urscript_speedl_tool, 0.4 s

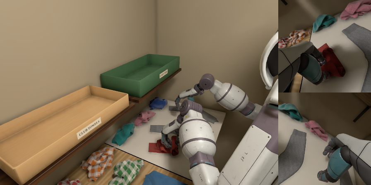R 284 631 1083, -3 100 1, -84 -3 54, 60, tips 21 18 153, 30 98 155, 5 98 154. L 160 688 800, 16 99 -3, 97 -17 -16, 12, tips 22 -41 153, 30 -72 154, 5 -74 154. Base. Camera 1518, -2 41 91, 100 5 0

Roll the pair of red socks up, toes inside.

speedl(in_tool([0.000, 0.000, 0.000, 0.00, 0.00, 0.00]), a=5) # right
rq_move(127) # right
set_thumb([0.000, 0.000, 0.000]) # right
set_index([0.000, 0.000, 0.000]) # right
set_middle([0.000, 0.000, 0.000]) # right
speedl(in_tool([0.000, 0.003, -0.002, -0.57, 0.03, -0.08]), a=5) # left
rq_move(255) # left
set_thumb([0.000, 0.000, 0.000]) # left
set_index([-0.002, 0.004, 0.001]) # left
set_middle([0.002, 0.003, 0.001]) # left
set_base([0.000, 0.000, 0.000])
